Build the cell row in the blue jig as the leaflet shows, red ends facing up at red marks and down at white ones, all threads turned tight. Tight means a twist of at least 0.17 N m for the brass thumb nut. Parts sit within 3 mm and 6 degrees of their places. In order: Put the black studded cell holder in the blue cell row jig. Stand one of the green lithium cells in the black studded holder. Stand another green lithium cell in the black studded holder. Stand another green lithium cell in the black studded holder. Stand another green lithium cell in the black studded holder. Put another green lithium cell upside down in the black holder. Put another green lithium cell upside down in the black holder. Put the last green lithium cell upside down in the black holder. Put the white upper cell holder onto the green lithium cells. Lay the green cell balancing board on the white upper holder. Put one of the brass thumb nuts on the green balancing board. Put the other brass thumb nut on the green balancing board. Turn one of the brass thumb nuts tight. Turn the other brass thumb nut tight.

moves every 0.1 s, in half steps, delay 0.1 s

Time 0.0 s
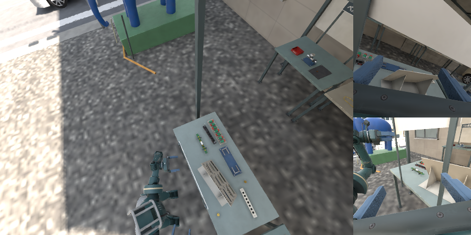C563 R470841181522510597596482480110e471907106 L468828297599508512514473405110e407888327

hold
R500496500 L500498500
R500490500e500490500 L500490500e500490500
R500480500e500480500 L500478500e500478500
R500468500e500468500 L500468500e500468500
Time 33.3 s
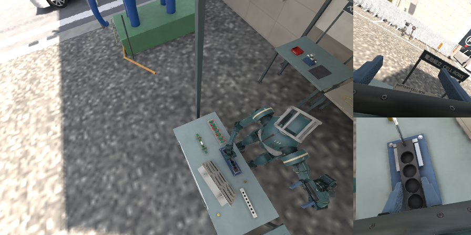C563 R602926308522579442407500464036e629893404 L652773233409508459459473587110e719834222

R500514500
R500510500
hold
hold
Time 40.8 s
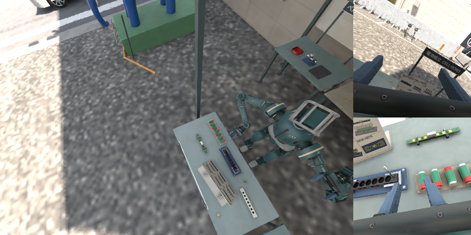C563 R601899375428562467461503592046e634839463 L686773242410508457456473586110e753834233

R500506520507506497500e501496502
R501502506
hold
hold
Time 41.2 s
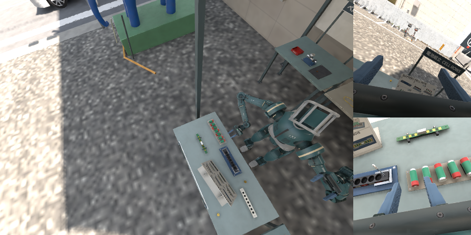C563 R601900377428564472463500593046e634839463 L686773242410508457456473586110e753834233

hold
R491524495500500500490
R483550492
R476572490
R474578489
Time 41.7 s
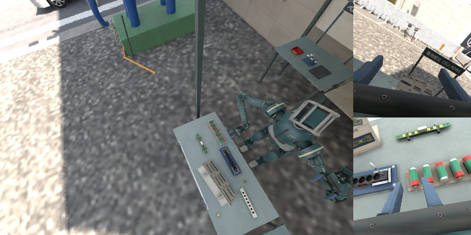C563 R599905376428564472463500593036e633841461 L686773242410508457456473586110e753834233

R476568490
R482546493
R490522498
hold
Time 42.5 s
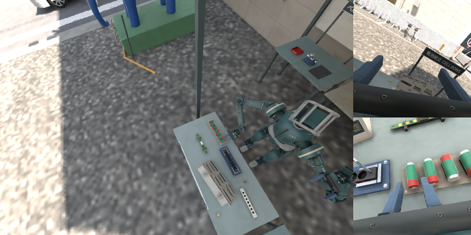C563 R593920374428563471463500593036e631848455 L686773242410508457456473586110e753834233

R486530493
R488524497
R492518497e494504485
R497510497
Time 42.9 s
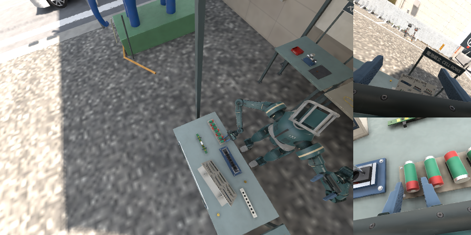C563 R590926372428563471463501593036e631852452 L686773242410508457456473586110e753834233

R499504498
hold
hold
R500500500500500500481
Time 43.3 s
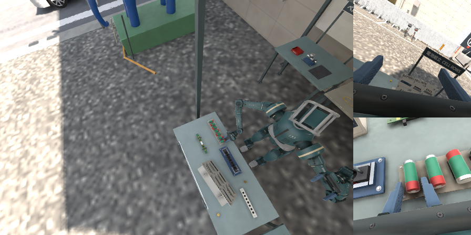C563 R590928372428563471463501593036e630852451 L686773242410508457456473586110e753834233

hold
hold
hold
hold
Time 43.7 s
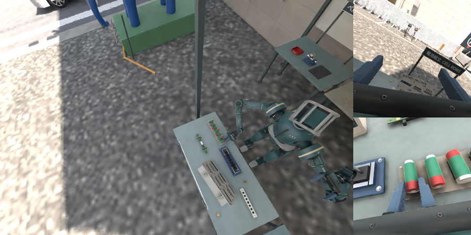C563 R590928372428563471463501593025e630852451 L686773242410508457456473586110e753834233

hold
R502476499499502498500
R504452498497506493500
R510444493494512485500
R522448486490518476500
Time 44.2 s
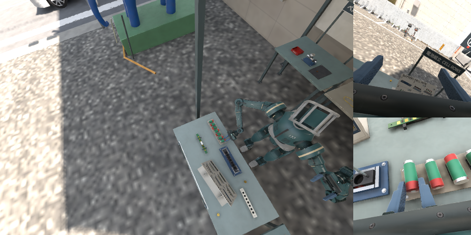C563 R590922372430565472466504594025e630849452 L686773242410508457456473586110e753834233

R530452479488522472500
R532456473487522471500
R534460468487522471500
R535464465487522471500
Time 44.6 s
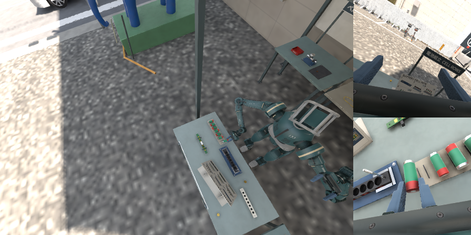C563 R598911366442578476486519597025e627844451 L686773242410508457456473586110e753834233

R535466459487522471500
R533468455487524471500
R532470452486522473500
R530474448486522471500
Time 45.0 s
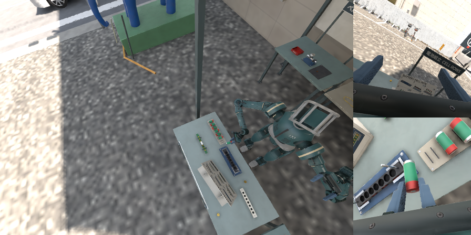C563 R604905358454586477504528596025e624843446 L686773242410508457456473586110e753834233

R527476447487522471500
R524478444487522471500
R521482441487522471500
R518486440487522471500e489506453
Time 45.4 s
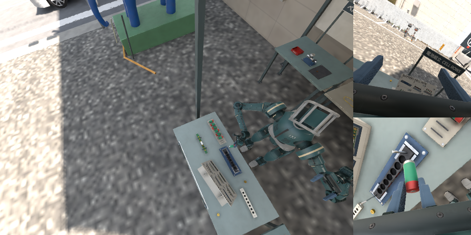C563 R610900345472592474529534589025e621844435 L686773242410508457456473586110e753834233

R515490439486522473500e489502455
R512490436486522473500e493508453
R507494434486522471500
R505500435487522471500
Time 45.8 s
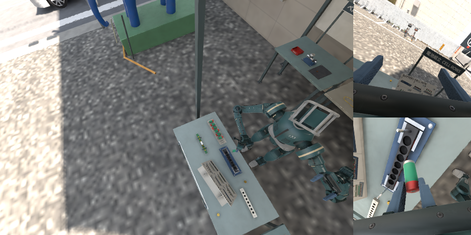C563 R613898333485594469548534581025e619845427 L686773242410508457456473586110e753834233

R501502436487522471500
R499504435486522471500
R495508437486522471500
R493512438488522472500
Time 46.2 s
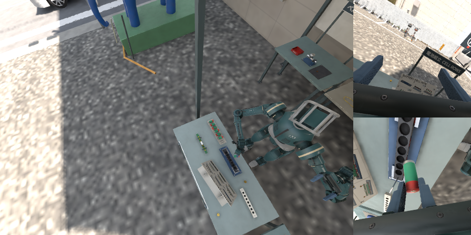C563 R613899320501592461567528569025e619850417 L686773242410508457456473586110e753834233

R491514439488522472500
R489518439486522473500
R485522443486522471500
R484526446487522471500
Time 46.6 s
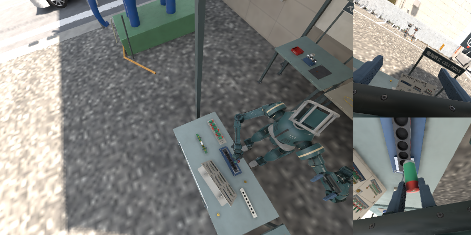C563 R611903305515586451583516553025e623856405 L686773242410508457456473586110e753834233

R483528451488522472500
R486532458487522475500
R489530474490516481500
R495524487495512487500
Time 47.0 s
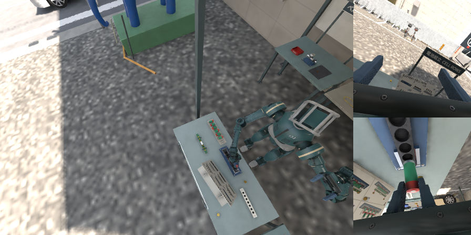C563 R608909297522578442592504540025e626861398 L686774242410508457456473586110e753834233

R498514494497506493500
hold
hold
hold
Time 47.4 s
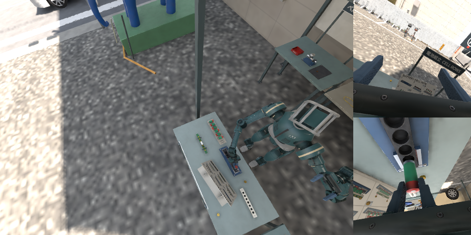C563 R607911295523576439593501537025e628863396 L686773242410508457456473586110e753834233

R502504499
R502508499
R502510499
R500510500
R500512500
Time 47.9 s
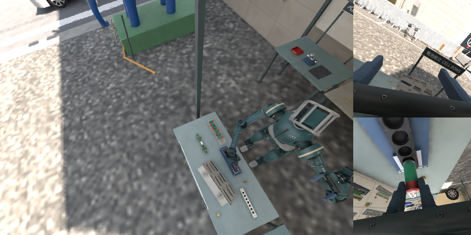C563 R608913295523576439593501537025e628864396 L686773242410508457456473586110e753834233

R500516500
R500516500
R500516500501500502500
R500510500
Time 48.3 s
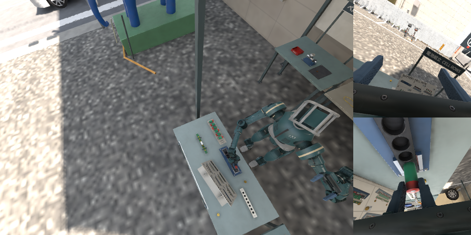C563 R608916295524576439593501537025e629865395 L686773242410508457456473586110e753834233

hold
hold
hold
R500502500500500500510
hold
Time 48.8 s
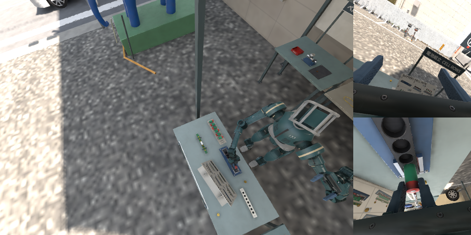C563 R608917295523576439593501537025e630865395 L686773242410508457456473586110e753834233

hold
hold
R499486503
R497462508501498502500
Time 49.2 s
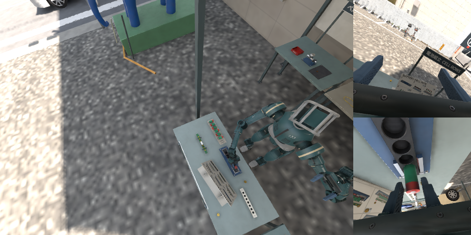C563 R608917295523576439593501537035e630865395 L686773242410508457456473586110e753834233

R494450518504494509500e476472525
R494454531508486518500
R494468542511482526500
R494480553512480528500
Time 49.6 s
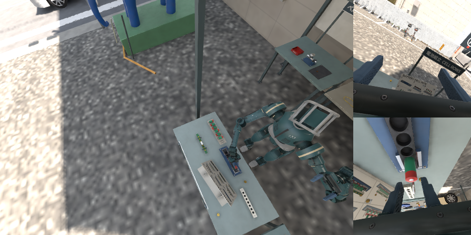C563 R607908300519581444590509543035e625859402 L686773242410508457456473586110e753834233

R494488557514480527500
R493494560514478529500
R493496560513478529500
R494500561513480529500
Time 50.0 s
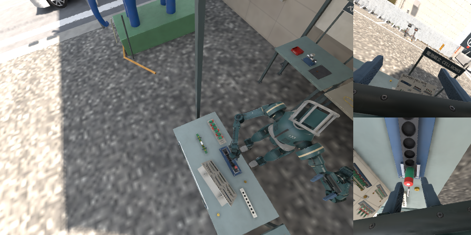C563 R605905311510588453581521555035e622856409 L686773242410508457456473586110e753834233

R491502560512480528500
R491502560513480529500e493478544
R491504560514480529500
R493504560514480529500
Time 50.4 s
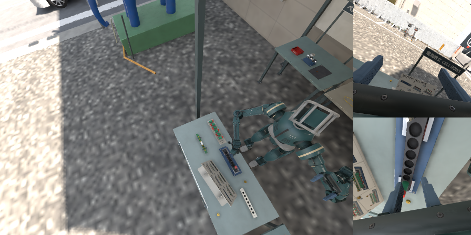C563 R604906324496592462566531569035e621852419 L686773242410508457456473586110e753834233

R493506560514480527500
R492506558512480528500
R491506560513480529500
R491506560513480529500
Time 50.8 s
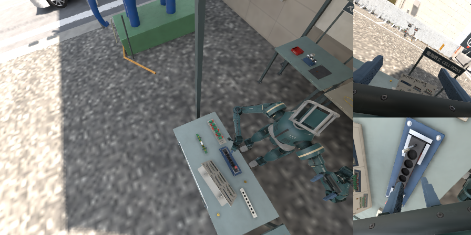C563 R602907337482593469547536580035e621849428 L686773242410508457456473586110e753834233

R488506559513480529500
R489508557513480529500
R490508559514480529500
R492510558514480529500
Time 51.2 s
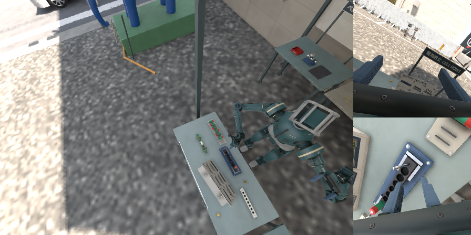C563 R600908349465590474527537589035e622847438 L686773242410508457456473586110e753834233

R491510556512480528500
R489510557512480528500
R489510557513480529500
R489510557513480529500
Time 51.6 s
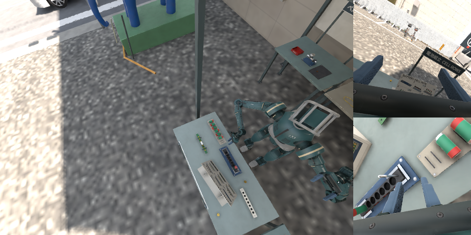C563 R597910363449582476503530595035e627846450 L686773242410508457456473586110e753834233

R489512555513480529500
R488514553513480529500e523492538
R487516551513480529500
R486516549512480528500
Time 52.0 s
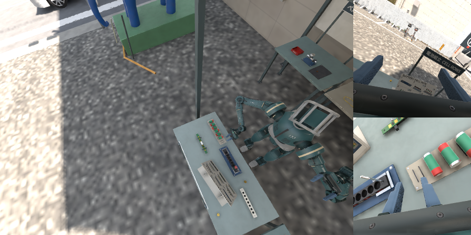C563 R595913374435572474483519597035e633844459 L686773242410508457456473586110e753834233

R485522547514482527500
R484524539512482528500
R482524525510484524500
R486522513508488518500
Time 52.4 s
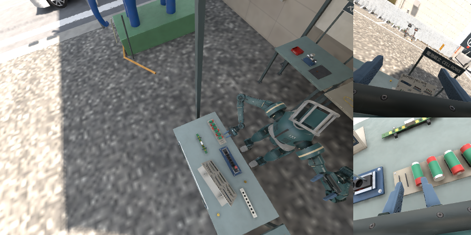C563 R592917383426561471469507595035e637845464 L686773242410508457456473586110e753834233

R490516502505492511500
R496508500
R498502501
hold
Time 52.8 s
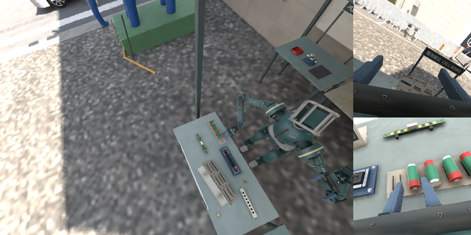C563 R590920384423556469463500593035e637847464 L685773242410508457456473586110e753834233

hold
R492512497
R485524495
R482528494
R484526494
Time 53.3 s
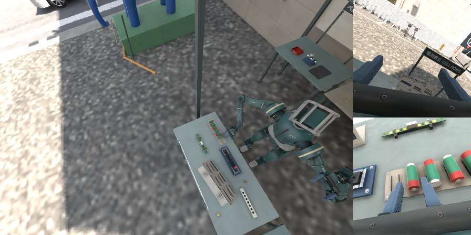C563 R588923384423556469463500593035e637849462 L686773242410508457456473586110e753834233

R490522496
R492516497
R496510500
hold
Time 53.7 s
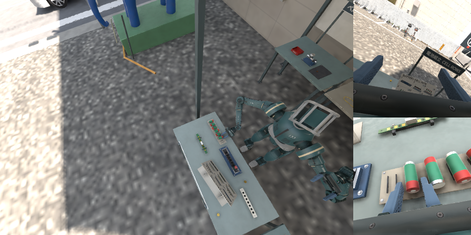C563 R585927383423556469463501593035e636851459 L686773242410508457456473586110e753834233

hold
R502500499500502500481
hold
hold
